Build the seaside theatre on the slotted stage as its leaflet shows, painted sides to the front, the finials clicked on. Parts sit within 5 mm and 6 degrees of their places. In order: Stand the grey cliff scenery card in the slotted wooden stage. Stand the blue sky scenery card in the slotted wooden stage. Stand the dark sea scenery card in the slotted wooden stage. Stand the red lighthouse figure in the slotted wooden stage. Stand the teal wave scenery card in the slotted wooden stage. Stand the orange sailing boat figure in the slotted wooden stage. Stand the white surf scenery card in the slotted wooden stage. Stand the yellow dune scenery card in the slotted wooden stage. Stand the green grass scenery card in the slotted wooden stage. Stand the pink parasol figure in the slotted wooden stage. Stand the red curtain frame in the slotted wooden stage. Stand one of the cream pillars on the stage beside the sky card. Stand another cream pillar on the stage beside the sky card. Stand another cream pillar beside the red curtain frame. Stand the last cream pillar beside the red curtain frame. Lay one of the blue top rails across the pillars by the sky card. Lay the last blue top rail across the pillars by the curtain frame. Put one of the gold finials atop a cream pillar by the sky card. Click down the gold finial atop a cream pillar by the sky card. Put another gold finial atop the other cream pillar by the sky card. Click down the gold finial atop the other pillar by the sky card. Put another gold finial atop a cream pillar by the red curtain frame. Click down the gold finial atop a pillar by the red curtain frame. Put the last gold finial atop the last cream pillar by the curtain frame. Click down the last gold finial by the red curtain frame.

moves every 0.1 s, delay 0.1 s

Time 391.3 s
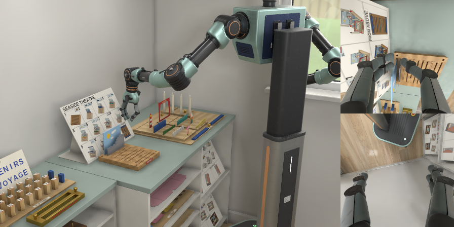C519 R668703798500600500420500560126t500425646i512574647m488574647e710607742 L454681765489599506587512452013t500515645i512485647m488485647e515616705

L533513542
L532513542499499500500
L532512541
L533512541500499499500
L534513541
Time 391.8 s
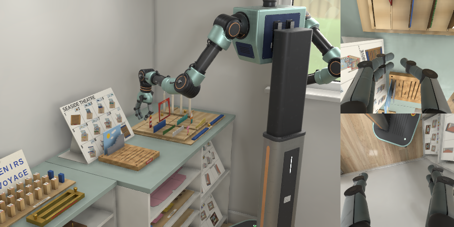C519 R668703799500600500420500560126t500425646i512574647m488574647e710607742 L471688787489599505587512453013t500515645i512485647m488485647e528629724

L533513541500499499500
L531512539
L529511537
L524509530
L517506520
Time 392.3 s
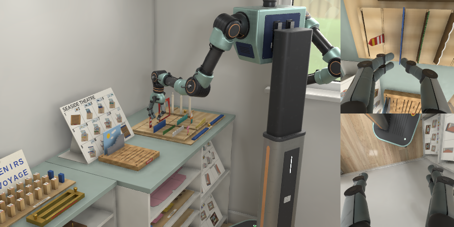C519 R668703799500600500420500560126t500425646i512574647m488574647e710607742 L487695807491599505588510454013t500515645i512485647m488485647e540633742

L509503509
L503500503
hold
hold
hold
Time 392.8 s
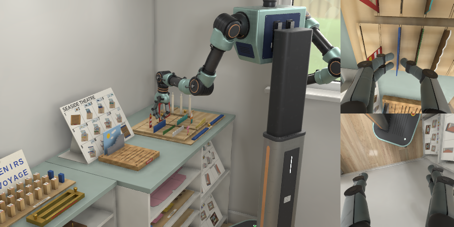C519 R668703799500600500420500560126t500425646i512574647m488574647e710607742 L490696812490599505588511454013t500515645i512485647m488485647e542633744

hold
hold
L500500499
L500500498
hold
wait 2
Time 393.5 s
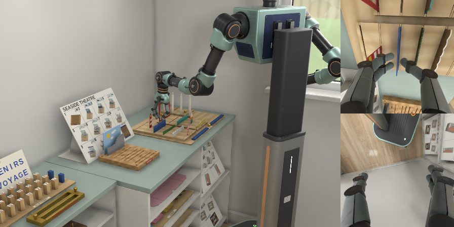C519 R668703799500600500420500560126t500425646i512574647m488574647e710607742 L490696811490599505588511454013t500515645i512485647m488485647e542633744

L500505500t500501500i500499500m500499500
L500511500
L500516500
L500517500
L501516499
L501511499
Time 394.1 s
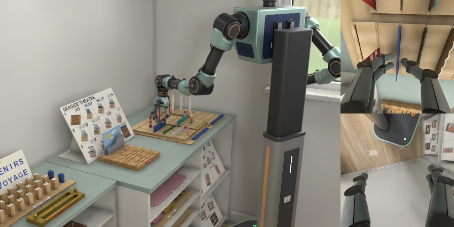C519 R668703799500600500420500560126t500425646i512574647m488574647e710607742 L490703811491599505588510454015t500516645i512484647m488485647e542633746

L500505499
L500501499
hold
hold
Lt500495500i500505500m500505500
hold
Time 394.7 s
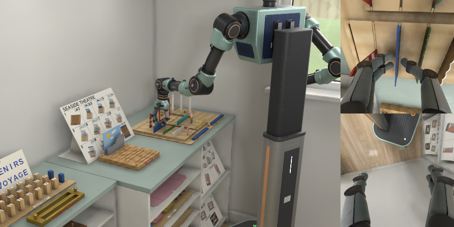C519 R668703799500600500420500560126t500425646i512574647m488574647e710607742 L490706811490599505588511454014t500515645i512485647m488485647e542633746

Lt500495500i500506500m500505500
Lt500495500i500506500m500506500
Lt500495500i500506500m500506500
Lt500495500i500506500m500506500
Lt500494497i500505497m500505497
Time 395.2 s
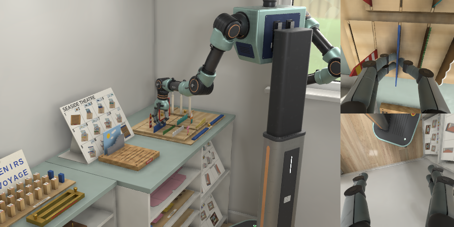C519 R668703799500600500420500560126t500425646i512574647m488574647e710607742 L490706811490599505588511454000t500509646i512492648m488492648e542633746

Lt500482489i500514492m500514492
L501497500t500472481i500522487m500522487
L501493500t500470479i500524486m500524486
L501486499t500471480i500524486
L501480499t500472481
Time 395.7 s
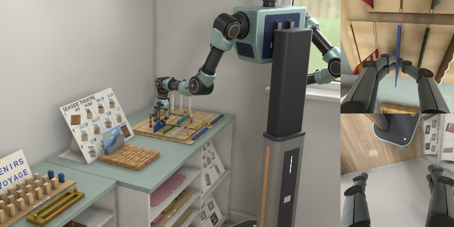C519 R668703799500600500420500560126t500425646i512574647m488574647e710607742 L490703811490599505588511454000t500507644i512493646m488493646e542633745

L498478495i500525486
L495482489
L489489477
L483496463499500500500
L479500452
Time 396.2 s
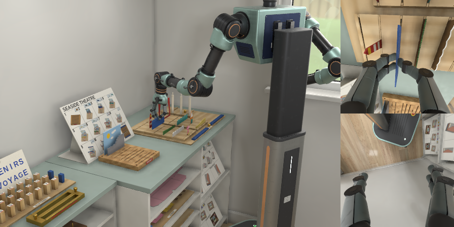C519 R668703799500600500420500560126t500425646i512574647m488574647e710607742 L486696802490599504588511454000t500507644i512493646m488493646e539633736

L477501448499500500500
L476500447499501500500
L475498447499501501500
L475497447
L475496446499500501500
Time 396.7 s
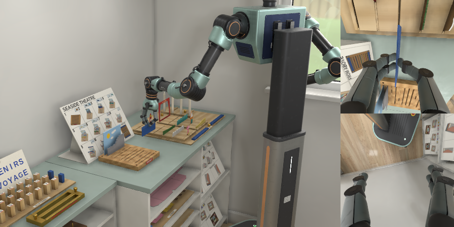C519 R668703799500600500420500560126t500425646i512574647m488574647e710607742 L473696775489599503587511453000t500507644i512493646m488493646e528627712

L476497448
L475497447498501500500
L475498448498501500500
L474498447
L474499449499500501500
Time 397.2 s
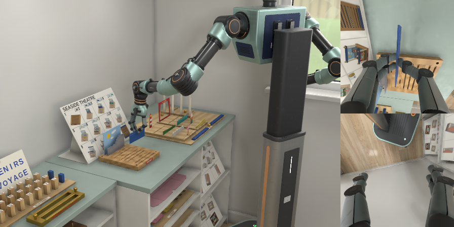C519 R668703798500600500420500560126t500425646i512574647m488574647e710607742 L459695747489599501587510452000t500507644i512493646m488493646e518612693

L472501451498500501500
L473504457
L477506468
L484505480
L492502491
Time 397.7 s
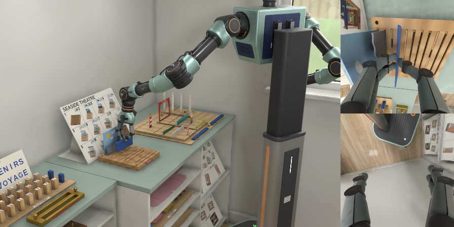C519 R668703798500600500420500560126t500425646i512574647m488574647e710607742 L446698728488599499587510452000t500507644i512493646m488493646e514606690

L498499498
hold
hold
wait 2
L502499501t500473482
hold
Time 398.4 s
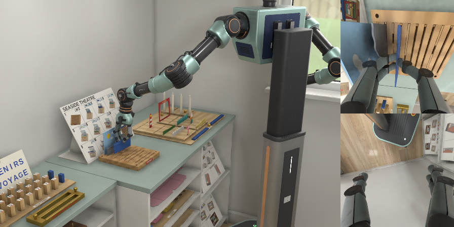C519 R668703798500600500420500560126t500425646i512574647m488574647e710607742 L446698727488599499587510452000t500507644i512493646m488493646e514606690

hold
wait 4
L501500501500501502500
L501502501501501504500
L502504501
L502504501501500502500
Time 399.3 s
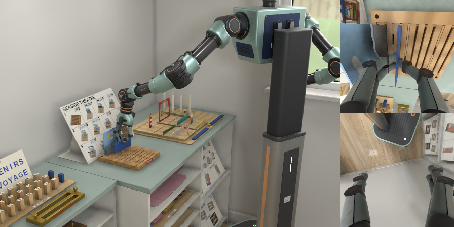C519 R668703798500600500420500560126t500425646i512574647m488574647e710607742 L446699727485599500586513451000t500507644i512493646m488493646e515606689

L501504501
L501505500
L501504501
L502503502
L502502502
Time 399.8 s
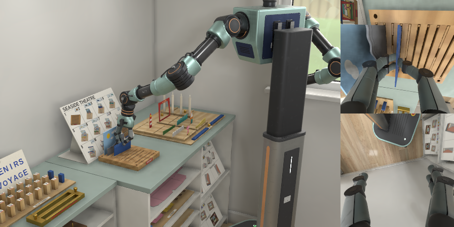C519 R668703798500600500420500560126t500425646i512574647m488574647e710607742 L446702728484599500586514451000t500507644i512493646m488493646e516608690

L501502501502500499500
L500503499503500498500
L499503498503500498500
L500504499503500499500
L500505499502500499500
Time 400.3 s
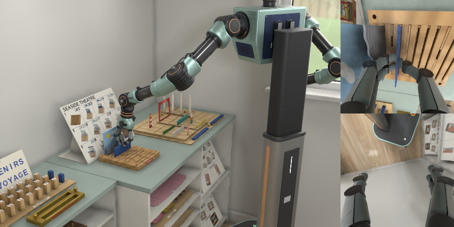C519 R668703798500600500420500560126t500425646i512574647m488574647e710607742 L446704727486599504586514451000t500507644i512493646m488493646e515609691

L501504500502500499500
L501501500
hold
hold
Lt500477486i500522488m500521488
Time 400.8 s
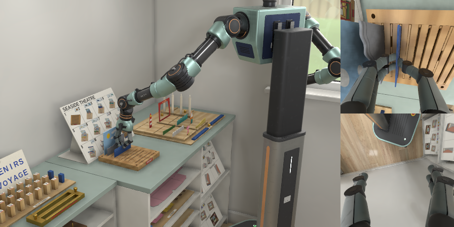C519 R668703798500600500420500560126t500425646i512574647m488574647e710607742 L446705727487599506586514452000t500507644i512493646m488493646e516609692

L501498500t500490495i500510496m500509496
Lt500501500i500499500m500499500
L501497500t500502500i500498500m500498500
L502497500t500502500i500497500m500497500
L503498500t500503500i500496500m500497500
L503499500t500505500i500495500m500495500
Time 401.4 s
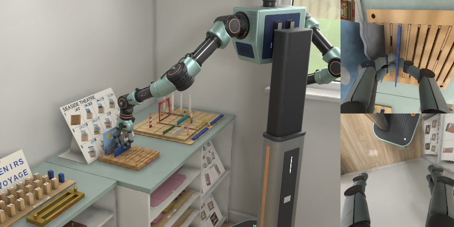C519 R668703798500600500420500560126t500425646i512574647m488574647e710607742 L446705727487599506587514452004t500510645i512490647m488490646e516609691

L503497499
L502489499t500503501i500497500
L502482501t500502501m500498500
L505480508
L511483518
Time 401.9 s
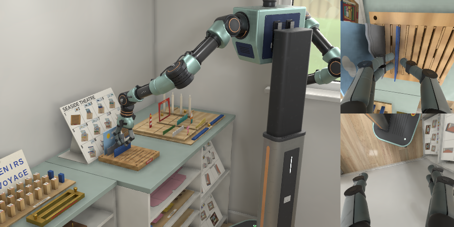C519 R668703798500600500420500560126t500425646i512574647m488574647e710607742 L447699728487599506586514452013t500515645i512486647m488486646e514604687

L518485532500499499500
L523486543
L524488551
L522490554499499499500
L520491556
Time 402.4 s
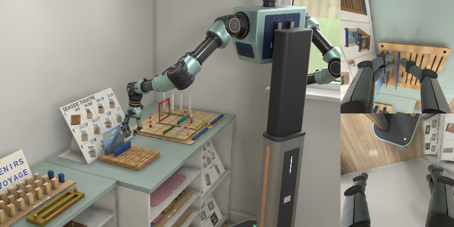C519 R668703798500600500420500560126t500425646i512574647m488574647e710607742 L458693750488599506587513453013t500515646i512485647m488485646e517610692

L518491556500499499500
L517492558
L517492558
L516493556
L516492558500500499500
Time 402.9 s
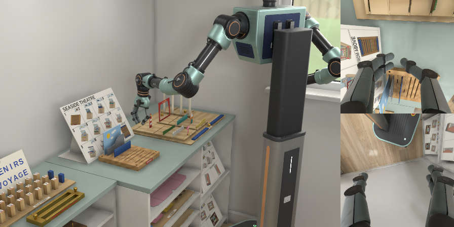C519 R668703798500600500420500560126t500425646i512574647m488574647e710607742 L466689779489599506588512454013t500515646i512485647m488485646e523625715

L516492557
L516493557
L516493557
L515493553499500500500
L513493545
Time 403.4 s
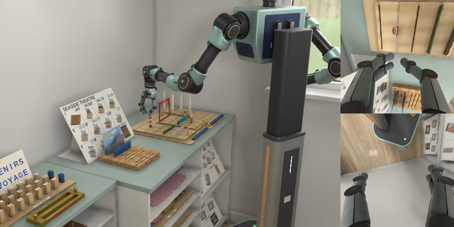C519 R668703799500600500420500560126t500425646i512574647m488574647e710607742 L474686809491599505588511454013t500515646i512485647m488485646e530628744

L510495534
L506497519
L502498507
hold
hold
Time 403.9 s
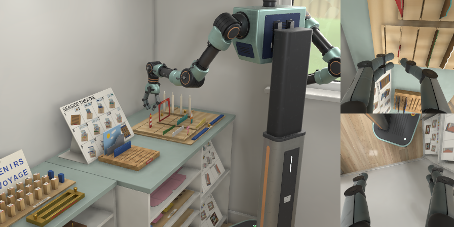C519 R668703799500600500420500560126t500425646i512574647m488574647e710607742 L477685819490599504588510454013t500515646i512485647m488485646e532625754

L501499499
hold
hold
hold
hold
hold
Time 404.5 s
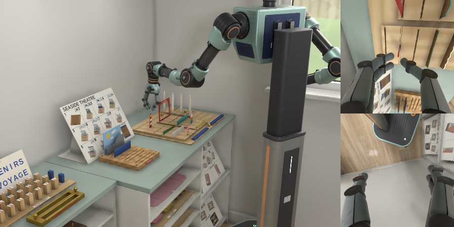C519 R668703799500600500420500560126t500425646i512574647m488574647e710607742 L477685819490599504588511454013t500515646i512485647m488485646e532625754

hold
hold
L501499498
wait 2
L500499499
hold
L500500500t500501500i500499500m500499500
L501505500
L501512499
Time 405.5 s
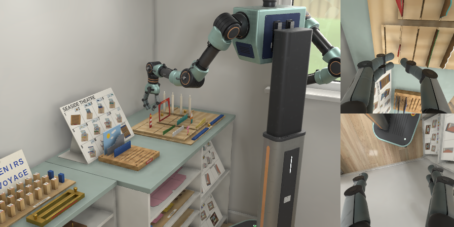C519 R668703799500600500420500560126t500425646i512574647m488574647e710607742 L477685818490599504588511454014t500516646i512485647m488485646e532626754

L501518499
L500522499501499500500
L500524499
L501523499
L501518499500500500500
